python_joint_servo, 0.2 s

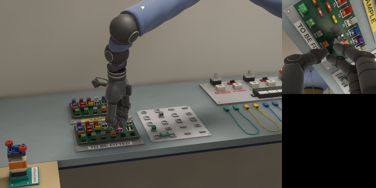R joints 116 6 -119 88 -70 20 -112, 825 58 65, 10 -11 -99, 18 -98 12, 3, tips 0 -14 175, 15 19 178, -15 4 174. Torso joints 525. Base. Camera 5 1235 774, 48 -78 -39, -85 -52 -1
arm.servo_j([2.030, 0.107, -2.077, 1.543, -1.226, 0.346, -1.947])
arm.gripper.move(0.003)
arm.move_thumb(0.000, -0.014, 0.175)
arm.move_index(0.015, 0.019, 0.178)
arm.move_middle(-0.015, 0.004, 0.174)
torso.move(0.525)
base.move(0.000, 0.000, 0.000)

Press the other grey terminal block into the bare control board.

arm.servo_j([2.051, 0.188, -2.077, 1.605, -1.222, 0.354, -1.986])
arm.gripper.move(0.012)
arm.move_thumb(0.000, -0.018, 0.176)
arm.move_index(0.015, 0.018, 0.178)
arm.move_middle(-0.015, 0.016, 0.177)
base.move(0.000, 0.000, 0.001)
